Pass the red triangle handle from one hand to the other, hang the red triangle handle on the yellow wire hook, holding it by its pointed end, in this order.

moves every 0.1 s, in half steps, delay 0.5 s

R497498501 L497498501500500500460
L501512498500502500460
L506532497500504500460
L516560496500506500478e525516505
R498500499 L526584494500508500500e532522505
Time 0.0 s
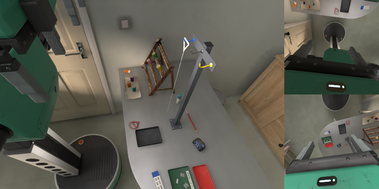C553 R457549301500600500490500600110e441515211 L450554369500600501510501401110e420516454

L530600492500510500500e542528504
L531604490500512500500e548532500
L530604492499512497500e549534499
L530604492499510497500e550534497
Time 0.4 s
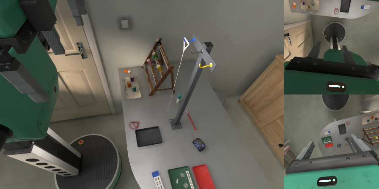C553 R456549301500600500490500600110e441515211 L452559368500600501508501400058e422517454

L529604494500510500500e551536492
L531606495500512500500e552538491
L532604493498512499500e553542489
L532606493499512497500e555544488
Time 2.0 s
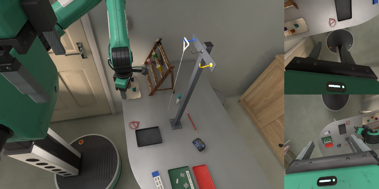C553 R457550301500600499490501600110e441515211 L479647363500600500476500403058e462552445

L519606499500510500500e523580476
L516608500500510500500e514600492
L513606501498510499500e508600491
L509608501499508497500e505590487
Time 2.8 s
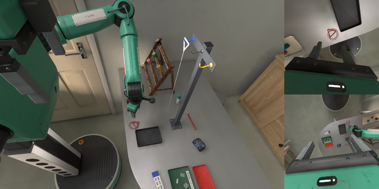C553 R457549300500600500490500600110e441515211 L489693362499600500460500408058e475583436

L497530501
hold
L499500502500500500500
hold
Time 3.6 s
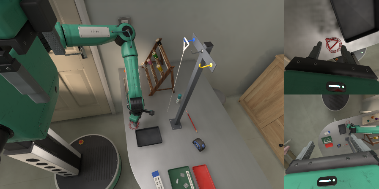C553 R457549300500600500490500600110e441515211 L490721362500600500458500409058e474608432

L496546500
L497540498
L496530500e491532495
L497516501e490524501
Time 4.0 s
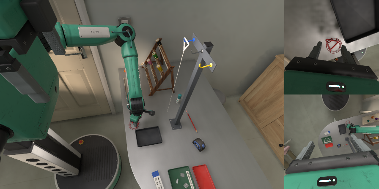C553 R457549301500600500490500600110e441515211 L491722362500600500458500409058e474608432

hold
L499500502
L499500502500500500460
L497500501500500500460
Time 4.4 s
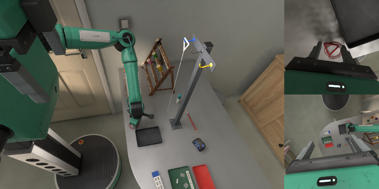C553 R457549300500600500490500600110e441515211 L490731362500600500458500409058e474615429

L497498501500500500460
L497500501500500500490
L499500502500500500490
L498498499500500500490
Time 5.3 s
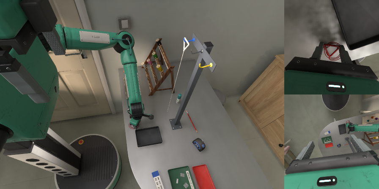C553 R457549300500600500490500600110e441515211 L490733362500600500458500409048e472618430

hold
hold
L497498501
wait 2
R502506504504504505460 L497476501
R509514508507510511460 L497450501498502499500
R517522510512516519460 L500424496489506491500
R522528513516520523460 L503408490480512486500
R526530515518522524468 L504402486475516483500
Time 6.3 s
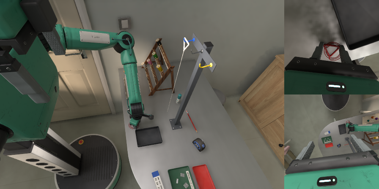C553 R457549300500600500490500600110e441515211 L490733362500600500458500409048e472618430

R526532515519522527500e525534485 L503398483472516481500
R526532515519522527500 L502398480470516480500
R526532515520524525500 L500398479471518478500
R528530516518524524500 L501398478471518478500
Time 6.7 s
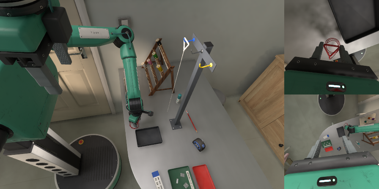C553 R460553302490599506499493600053e444518210 L490721361504600495455497411048e472612434

R529530514518522524500 L502398476470518480500e465462549
R529532514519522527500 L502398476470518480500e466462543
R526532515519522527500 L502398476470518480500e466464538
R526530515520522525500 L502396476471516478500e467462536
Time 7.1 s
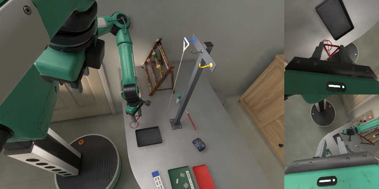C553 R466560305474594523518481597032e449525206 L491700357515595474444487419048e467601448

R528530516518522524500 L502396476471516478500e470462531
R529530514518524524500 L502394476470518480500e470464529
R529528514519524527500 L505394475470518480500e475456523
R529530514519522527500 L505394475471518478500
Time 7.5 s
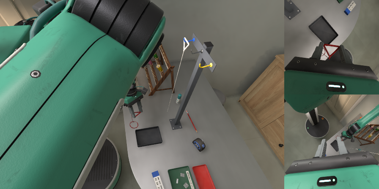C553 R472567308462583541538474589032e453533203 L491678352524584452431480430048e459594459

R530530513520522525500 L507396476471518478500
R531528514518524524500 L507394476470518480500
R530530513517524526500e510540490 L508392475471516478500e508372466
R530528513520522525500e511538493 L508394475473516479500e503398467
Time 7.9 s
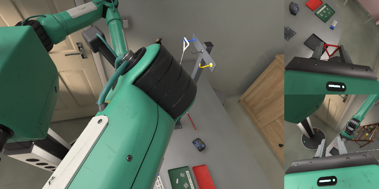C553 R479573312456569558557471577032e457542199 L492656347528568432420477444048e452586466

R530530513520522525500 L505394475473518479500e497438482
R530530515518522524500 L504396477472518481500e496466491
R532528516517524526500 L506394478470518480500e497486498
R533528515519524527500 L507394481471518478500e500504500
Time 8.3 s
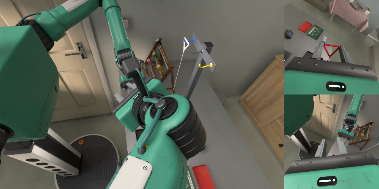C553 R486580315455551573574475563032e459552196 L494634343527547416411479460048e449571467

R530530513520522525500 L508396482471516478500e503504499
R528528512516522523500 L507402481472516481500
R526524511516520521500 L504412481475514483500
R519518507512514516500 L504430486480510486500
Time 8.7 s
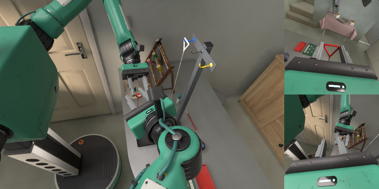C553 R492586317460532586587483547032e461560194 L496612337521525406404486475048e448556463

R513512505507510511500 L502452492487506490500
R504504505504506505500 L501476498491504495500
hold
R496498502500500500500
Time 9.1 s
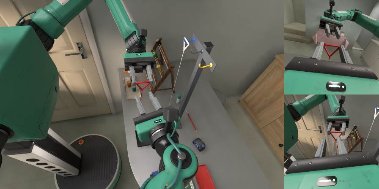C553 R500592320471514595595495530032e462570192 L498592333511503401401496489048e448555463

hold
hold
hold
hold
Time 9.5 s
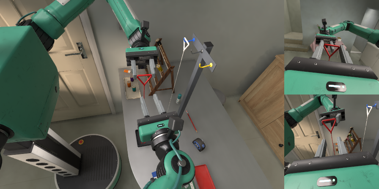C553 R502595321476506597597500524032e463575192 L499583332506494400400501494048e450556462

hold
hold
hold
hold
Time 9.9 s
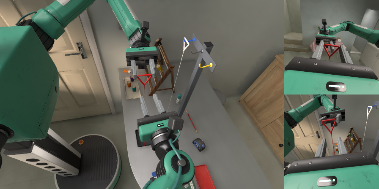C553 R502595321476506597597500524032e463576192 L499583332506494400400501493048e450556462

hold
hold
hold
R491498520502500501500
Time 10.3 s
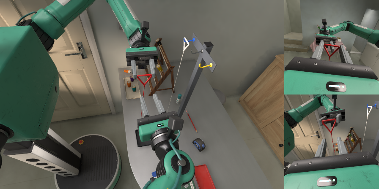C553 R502595321476506597597500524032e463576192 L499583332507494400400501493048e450556462

R484500539503502502500
R481500556 L496498502
R482500559e534498533
R486500548499500502500e530498531
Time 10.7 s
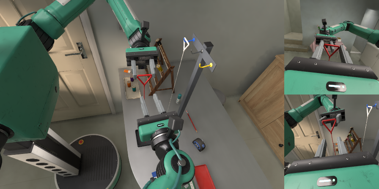C553 R502595321476506597597500524032e463576192 L499583332507494400400501493048e450556462

R488500532e520500521
R493500517
R495498504
hold
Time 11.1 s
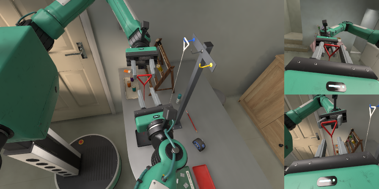C553 R500595330476505597597501524032e467577195 L499583332507494400400501493048e450556462

R497498498500500500468
hold
hold
hold
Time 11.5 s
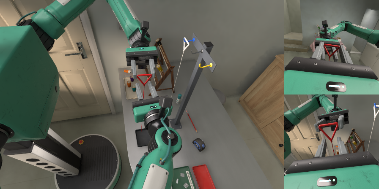C553 R498596336476505597597501524032e471576199 L499583332507494400400501493048e450556462

hold
hold
hold
hold
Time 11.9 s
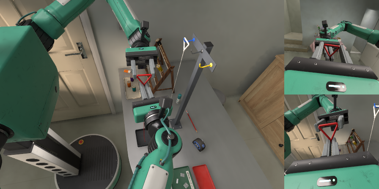C553 R498595335476505597597502524004e471576199 L499583332506494400400501493048e450556462

R495496501
hold
R495496501501500498500
hold
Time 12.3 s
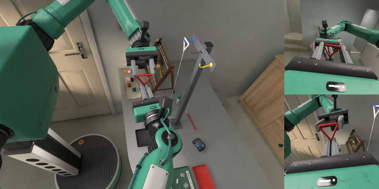C553 R498595335476505597597502524004e471576199 L499583332506494400400501493048e450556462

hold
R496498500
hold
hold
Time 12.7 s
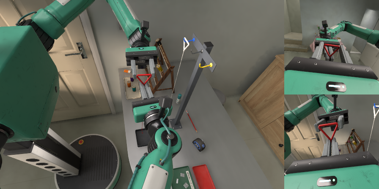C553 R498595335477505597597502523004e471576199 L499583332506494400400501494048e450556462

hold
hold
hold
hold
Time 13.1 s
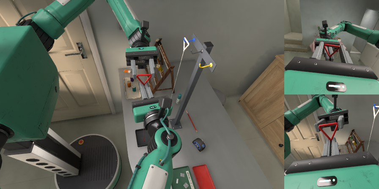C553 R498595335477505597597501523004e471577199 L499583332506494400400501494048e450556462

hold
hold
hold
hold
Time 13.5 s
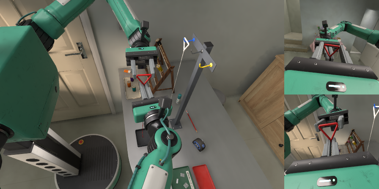C553 R498595335477505597597501523004e471577199 L499583332506494400400501494048e450556462

hold
hold
hold
hold
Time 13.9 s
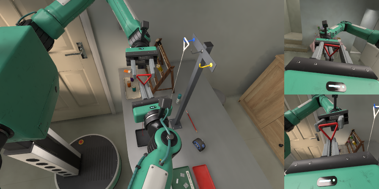C553 R498595335477505597597501523004e471577199 L499583332506494400400501494048e450556462

hold
hold
hold
hold
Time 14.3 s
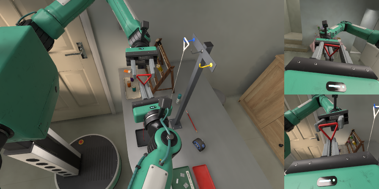C553 R498595335477505597597501523004e471577199 L499583332506494400400501494048e450556462

hold
L498500499500498500522
hold
L497498501
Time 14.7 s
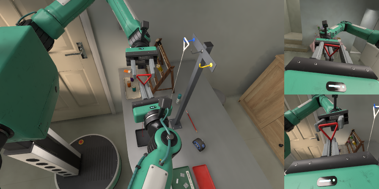C553 R498595335477505597597501523004e471577199 L499583332506494400400501494048e450556462

hold
hold
L496500511
R497498501 L495502529503500499500
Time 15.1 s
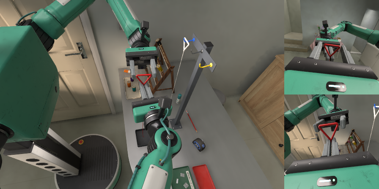C553 R498595335477505597597501523004e471577199 L499583332507494400400501493067e450556462

R502498504499506502500 L493510556509500501500e465470517
R510496510496514502500 L491522576516500500500
R520494514493524505500 L491532576518500501500
R529492517492532507500 L490538566518502501500
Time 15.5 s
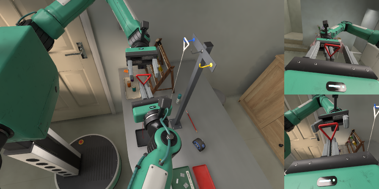C553 R498595335477505597597501523004e471577199 L499583332507494400400501493070e450556462

R537492517492536507500 L493534547515502502500
R540492514491538508500 L497524533511500502500
R539492513489538507500 L498512515
R537492512489538507500 L497502505503500499500
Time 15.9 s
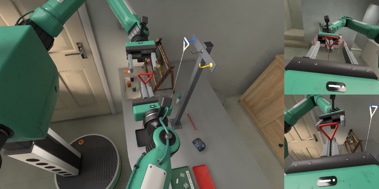C553 R500595337483506598599503517004e471576199 L498587344507502400400501493070e442552466

R533494510490538506500 L496500500
R534492508492540507500
R534494506491538508500
R534494506491538508500e514460531
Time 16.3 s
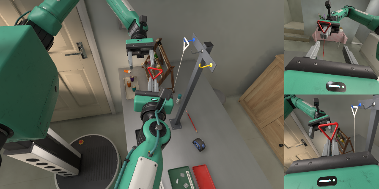C553 R508594340508513599599509491004e470573199 L497593354507510401400501493070e436548469

R532494505489538507500e517464535
R531494502489538507500e516462540
R531492502489538507500
R531492499492538507500
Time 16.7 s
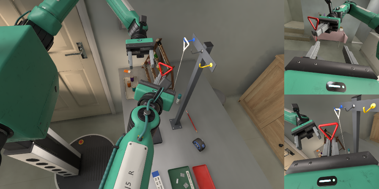C553 R516593342534521592592512463004e472566202 L497593354507511401400501493070e435548469

R528492500492538507500
R527494497489538507500
R525494496489538507500
R524494495491538508500
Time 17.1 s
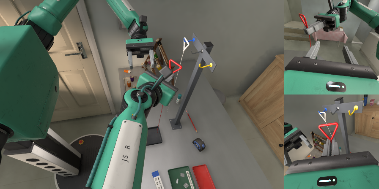C553 R524592343556530577578513439004e475557209 L497593354507511401400501493070e435548469

R516494496492532507500
R514492496493526505500
R509494496495520504500
R506496494496514502500
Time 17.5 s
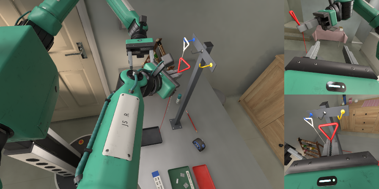C553 R530591342573538557557512419004e478548220 L497593354507511401400501493070e435548469

R501496494497508501500
hold
hold
hold
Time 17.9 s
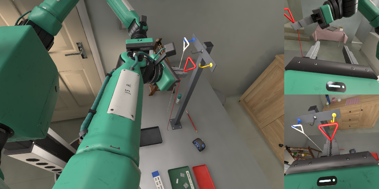C553 R535590342581545537538509408004e480541231 L497593354507511401400501493070e435548469

hold
hold
L498498496
R499498497
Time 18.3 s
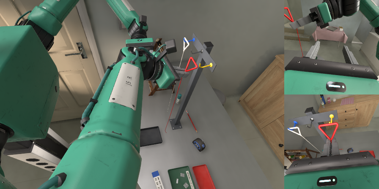C553 R535590341583546532533508406004e480539234 L497593354507511401400501493070e435548469

hold
hold
hold
hold
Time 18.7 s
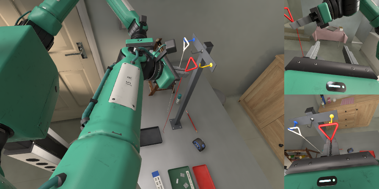C553 R535590341583546533533508406004e480539234 L497593354507511401400501493070e435548469

hold
hold
hold
hold
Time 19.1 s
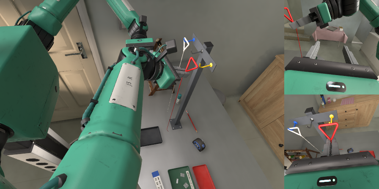C553 R536590341583546533533508406004e480539234 L497593354507511401400501493070e435548469

hold
hold
hold
hold
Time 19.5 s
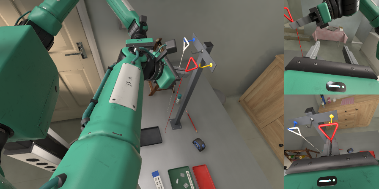C553 R536590341583546533533508406004e480539234 L497593354507511401400501493070e435548469

hold
hold
hold
R511498502498506496500
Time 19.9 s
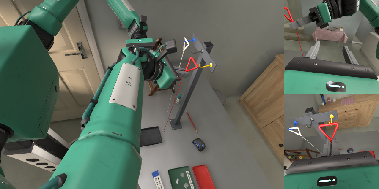C553 R536590341583546533533508406004e480539234 L497593354507511401400501493070e435548469

R523498504497510494500
R533502507496508495500
R534506506498504496500
R533512503502500489500
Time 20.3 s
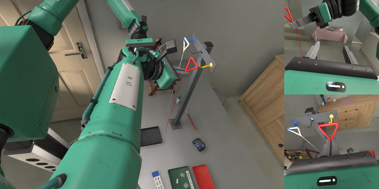C553 R536590341583546533533508406004e480539234 L497593354507511401400501493070e435548469

R528518500504500481500
R521524500505500475500
R515524502505500471500 L498498496
R511520502505500471500e521538512
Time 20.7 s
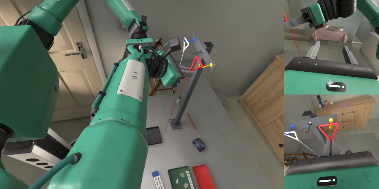C553 R541590343585544527528504404004e482539238 L497593354507511401400501493070e435548469

R504510500505500475500
R501504498504500486500
hold
hold
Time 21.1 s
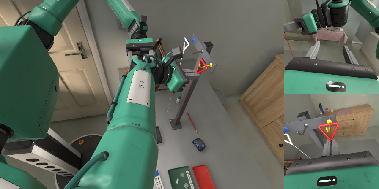C553 R547594344591531528529503404004e485545240 L497593354507511401400501493070e435548469

hold
hold
R497502498499500502529
hold
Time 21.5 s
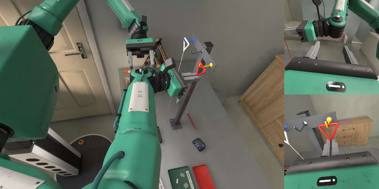C553 R549596344594516529529502404004e488551242 L497593354507511401400501493070e435548469

hold
hold
R497496498500500500533
R488496493
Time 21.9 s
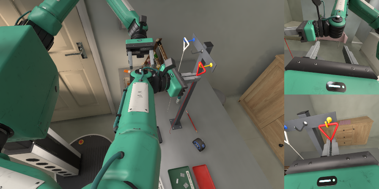C553 R549596344594516529529501404004e488551242 L497593354507511401400501493070e435548469

R477496489
R456498484501500498500
R439498478502498497500
R432500474503498495500
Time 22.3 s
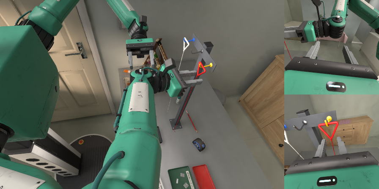C553 R549597344594517529529501404043e488551242 L497593354507511401400501493070e436548469

R439500474503498495500e494500483
R452500479
R469498486500500496500
R481500493
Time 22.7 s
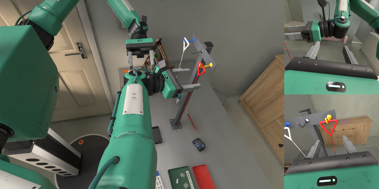C553 R542597342594517529530501404066e488551241 L497593354507511401400501493070e435548469

hold
hold
hold
hold
